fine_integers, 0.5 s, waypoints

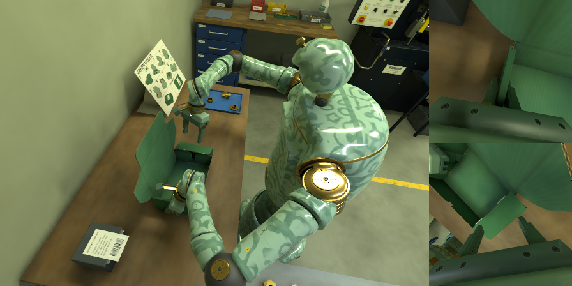R 494 -55 958, 6 20 -98, 84 -54 -6, 76. L 523 219 825, 44 7 -90, 0 -100 -8, 15. Base. Camera 345 559 1609, 6 -67 -74, -98 -16 7
49365,-5461,95763,-26208,-14292,-2227,7556,52291,21915,82529,-29811,338,-6884,1501,0,0,0

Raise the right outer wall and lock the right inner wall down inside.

48829,-2858,95148,-22739,-21723,-75,7556,52452,21875,81354,-29572,206,-7022,1298,-4,2,-1
